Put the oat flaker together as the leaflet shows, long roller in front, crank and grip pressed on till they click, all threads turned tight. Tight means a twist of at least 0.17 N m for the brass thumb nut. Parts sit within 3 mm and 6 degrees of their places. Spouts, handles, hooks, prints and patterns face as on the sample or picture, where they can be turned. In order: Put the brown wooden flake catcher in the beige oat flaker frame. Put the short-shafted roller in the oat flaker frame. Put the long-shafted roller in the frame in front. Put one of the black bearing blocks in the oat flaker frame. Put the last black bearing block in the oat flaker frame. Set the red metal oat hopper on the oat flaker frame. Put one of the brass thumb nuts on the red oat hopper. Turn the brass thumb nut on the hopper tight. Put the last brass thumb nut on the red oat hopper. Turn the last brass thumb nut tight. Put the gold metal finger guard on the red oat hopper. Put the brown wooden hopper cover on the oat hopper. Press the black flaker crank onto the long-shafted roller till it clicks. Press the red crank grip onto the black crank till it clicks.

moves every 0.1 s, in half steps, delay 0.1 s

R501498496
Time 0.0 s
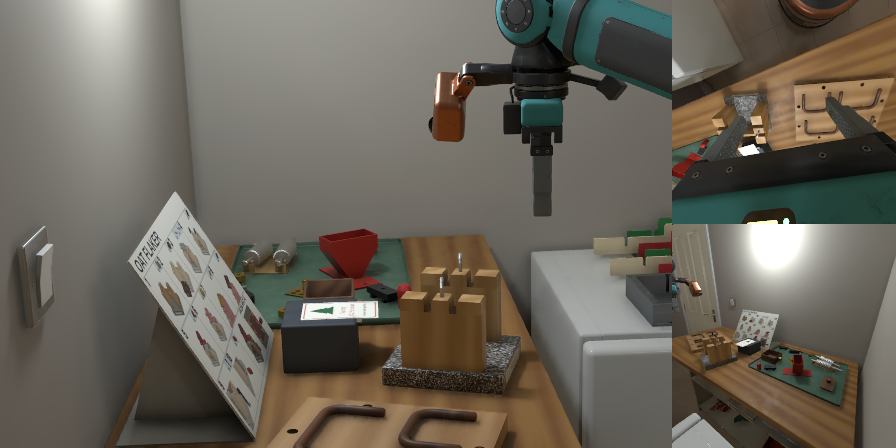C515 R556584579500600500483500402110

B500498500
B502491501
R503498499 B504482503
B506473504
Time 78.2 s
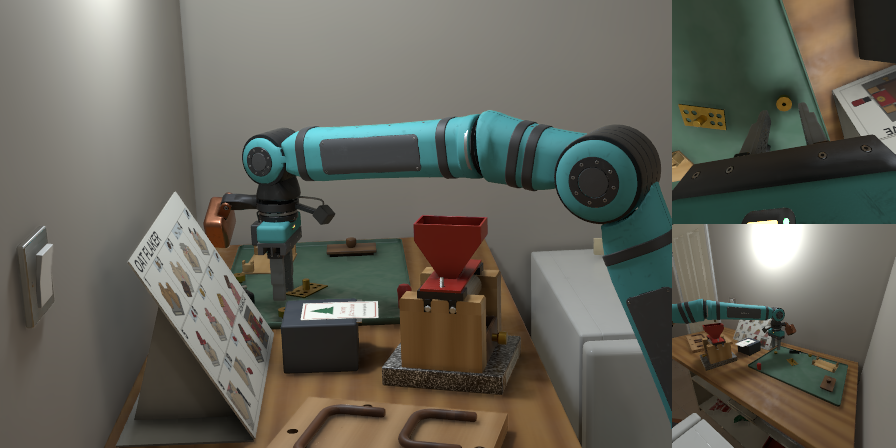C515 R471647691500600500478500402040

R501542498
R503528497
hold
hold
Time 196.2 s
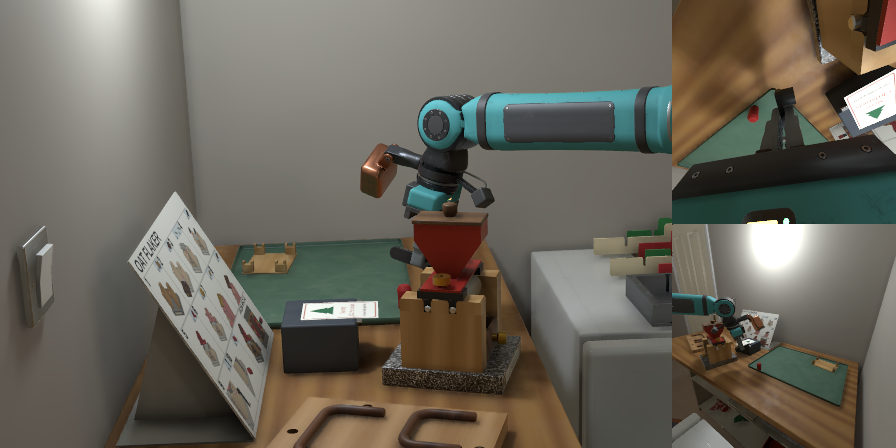C515 R530628669475596510457498410005

R582484436507480505500
R542490450
R512496470
hold
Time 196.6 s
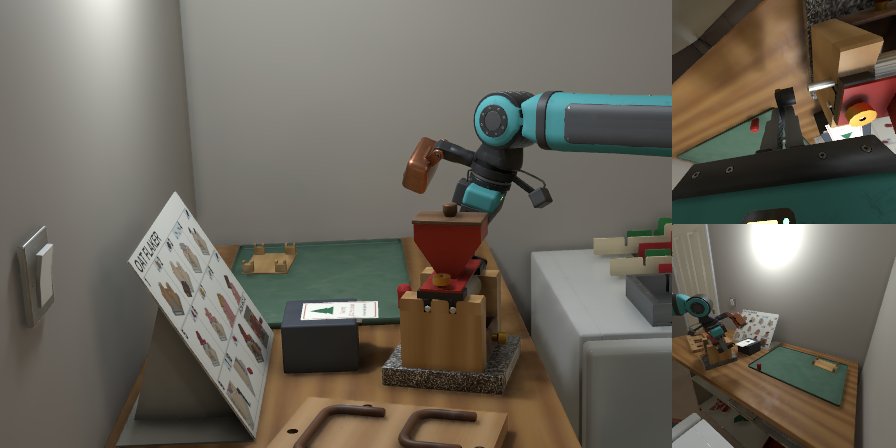C515 R543626659471595511467500406005

R502498494
hold
hold
hold
hold
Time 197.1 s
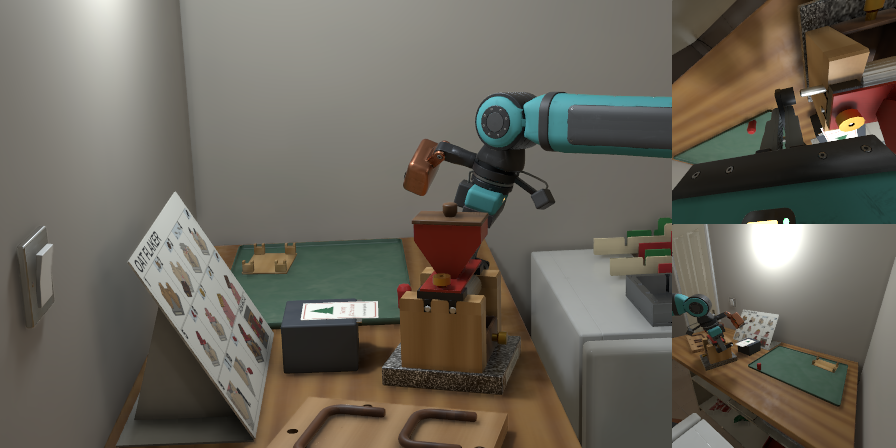C515 R543626658471595510467500406005

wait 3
R501498498499500502500
R500500496
R497500490501502503500
R497498486501502503500
R498498484
R498498484
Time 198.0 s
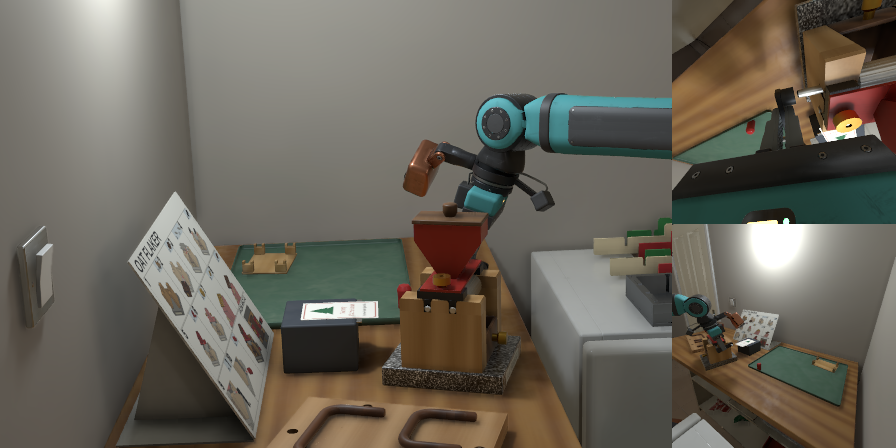C515 R542627657470595511467500406005

R497498486
R497498486
R498498484
R498498484
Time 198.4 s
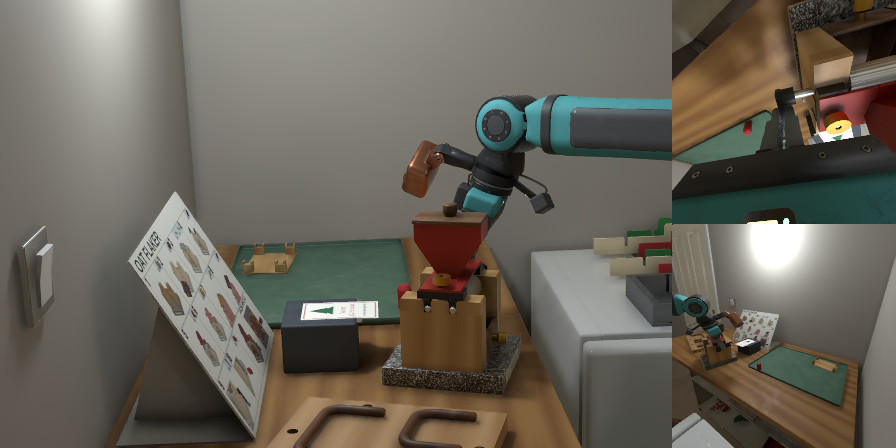C515 R541627654470595511466500406005

R498498484
R498498488
hold
hold
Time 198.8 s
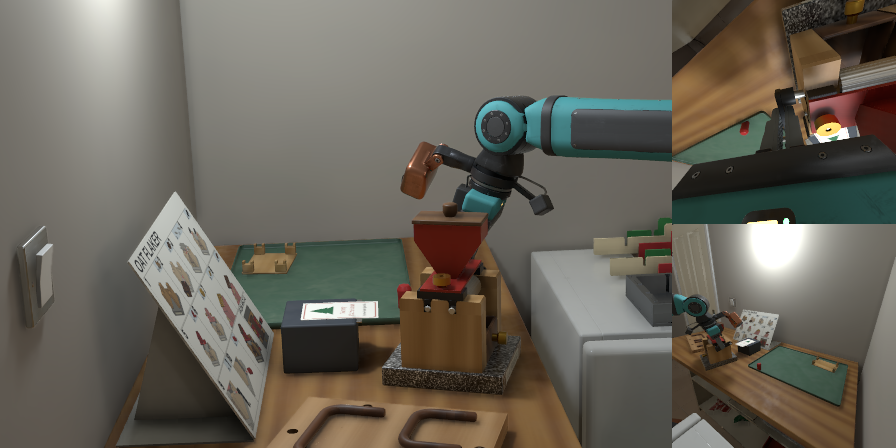C515 R540627652470595511466500406005

hold
R503496499
R503496503
hold
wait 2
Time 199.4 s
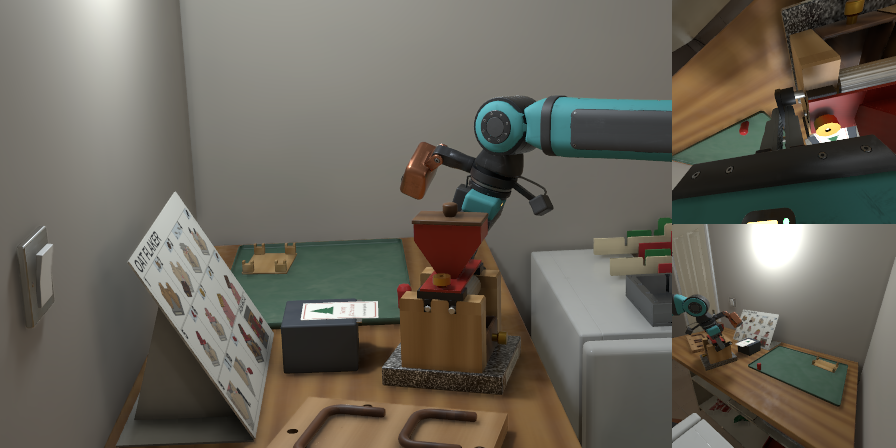C515 R540627653470595511467500406005

hold
R502498501500500500511
hold
hold
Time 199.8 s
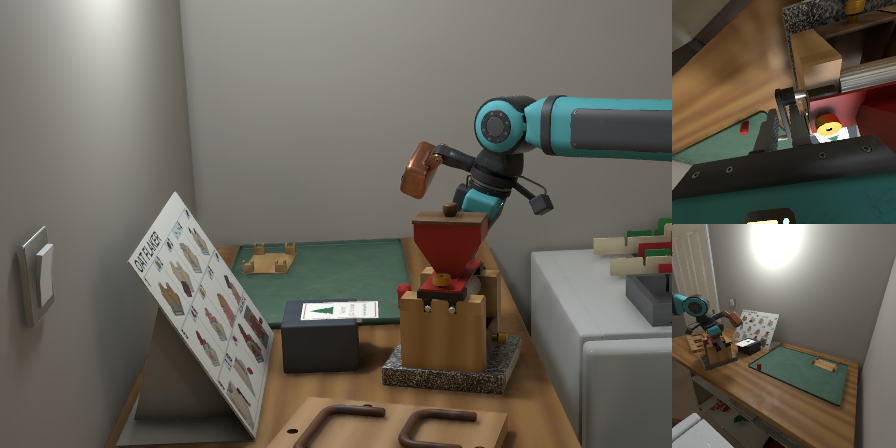C515 R540627653470595511467500406016

R503498499
hold
hold
hold
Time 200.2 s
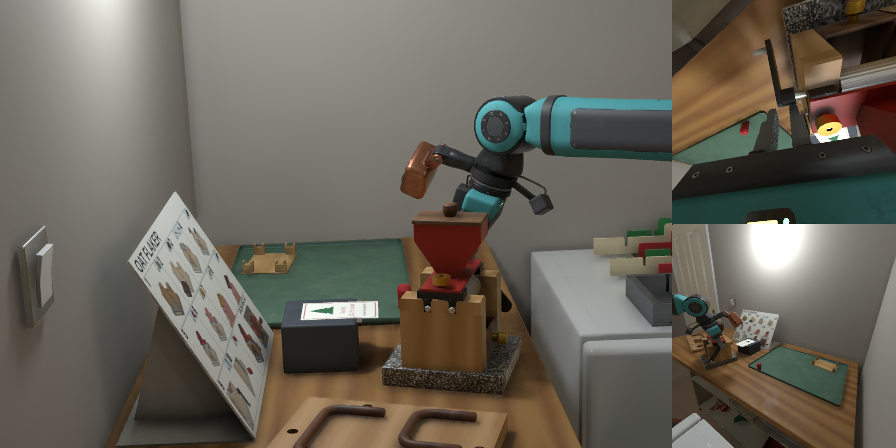C515 R541626653470595511467500406016

hold
hold
hold
R512468496
R520442497499500502500
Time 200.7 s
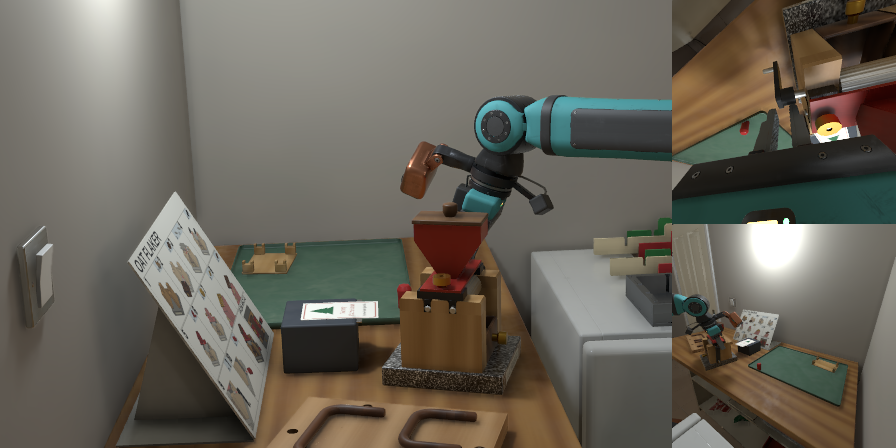C515 R541626653470595511467500406016

R519434512503502510500
R507454535506504517500
R486498568512506529500
R468534597516506536500
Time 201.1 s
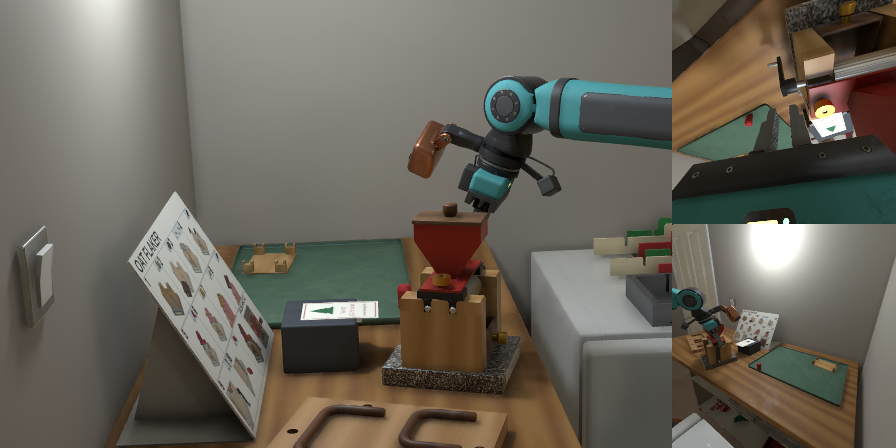C515 R543618655465593513466500406016

R455552618519506544500
R451556629520506547531
R451564627519506549500
R455574618519508549500
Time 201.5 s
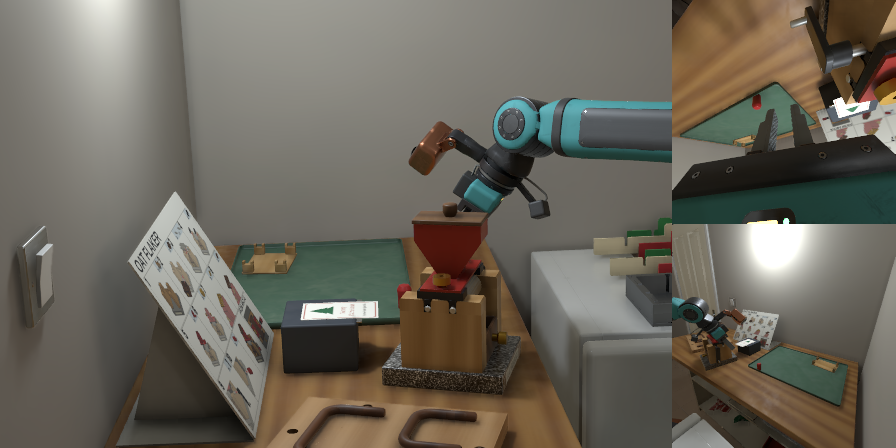C515 R535626673445581522463500407041

R461584603518508546500
R468588591517508543500
R478574571514506534500
R489548543511506522500
